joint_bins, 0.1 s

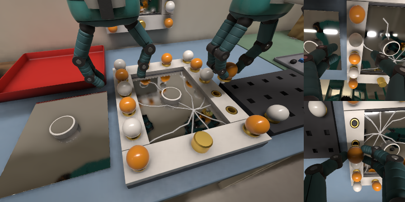R joints 63 63 -52 121 -102 94 152, 389 -207 103, 0 0 -100, -11 99 0, 23, tips 0 -20 144, 12 20 146, -12 21 146. L joints 91 36 -78 103 -96 83 2, 405 14 100, 0 0 -100, 10 -99 0, 64, tips 0 41 146, 12 -40 147, -12 -40 147. Torso joints 470. Base. Head -9 46. Camera 187 -13 242, 69 -11 -72, -16 -99 0

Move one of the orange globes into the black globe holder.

128 129 128 128 128 128 127 18 128 128 128 128 128 128 128 128 128 128 128 128 128 128 128 128 130 128 128 128 128 128 128 128 128 128 128 128 128 128 128 128
